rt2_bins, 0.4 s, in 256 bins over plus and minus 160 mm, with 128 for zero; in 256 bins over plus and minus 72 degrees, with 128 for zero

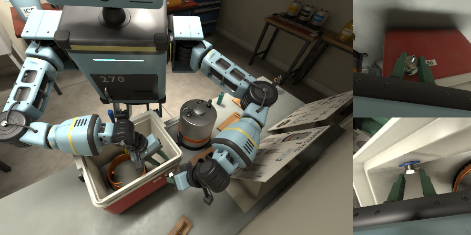R 388 146 903, 9 59 -81, 40 -76 -51, 32. L 457 188 899, -30 -50 -81, 47 -82 33, 25. Base. Camera 703 146 1542, -64 9 -76, 7 100 6

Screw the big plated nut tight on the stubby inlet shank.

0 128 127 128 142 135 128 151 127 129 127 97 111 132 254 128 128 128
